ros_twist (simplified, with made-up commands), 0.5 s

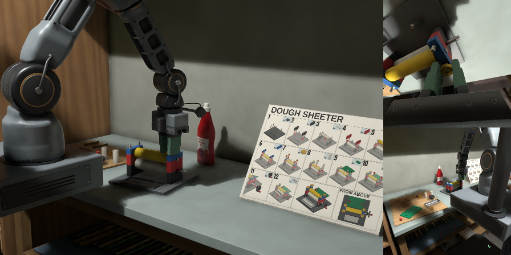R 410 -108 111, 0 0 -100, -10 -99 0, 20. Base. Camera -605 -1067 483, 74 64 -22, 66 -75 0

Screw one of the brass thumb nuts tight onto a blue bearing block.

twist: {linear: {x: 0.000, y: 0.000, z: 0.000}, angular: {x: 0.00, y: 0.00, z: -0.01}}
gripper: {position: 0.030}
cmd_vel: {linear: {x: 0.000, y: 0.000}, angular: {z: 0.000}}
